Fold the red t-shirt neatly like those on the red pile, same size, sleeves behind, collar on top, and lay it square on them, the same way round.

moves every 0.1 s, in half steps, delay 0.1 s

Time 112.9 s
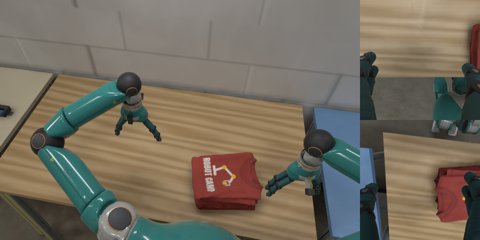C549 R585710352500600495400501503126t500425646i512574647m488574647e641664309 L460702405500600500597500475126t500575646i512426647m488426647e398674376

R480564495493494500500e497506520
R482566496493494500500
R485566498494494501500
R488566500494494501500
R492562502497496501500
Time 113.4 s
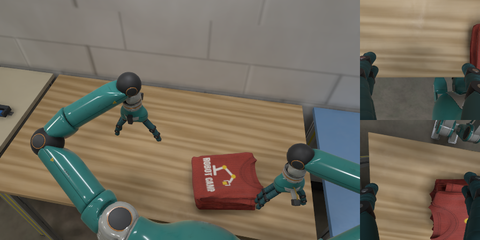C549 R580728351500599488400500497126t500425646i512574647m488574647e640667315 L460702405500600500597500475126t500575646i512426647m488426647e398674376

R494558501
R496554502
R496550502
R497542501
R500534500
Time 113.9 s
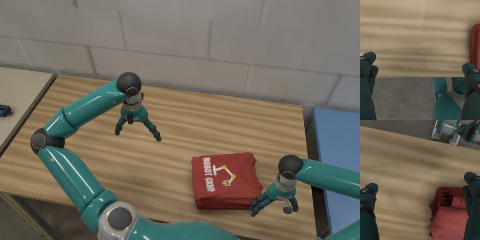C549 R578744352501599488400500496126t500425646i512574647m488574647e641674321 L460702405500600500597500475126t500575646i512426647m488426647e398674376

R500520500
hold
hold
hold
R501498503e497492501
R502498508
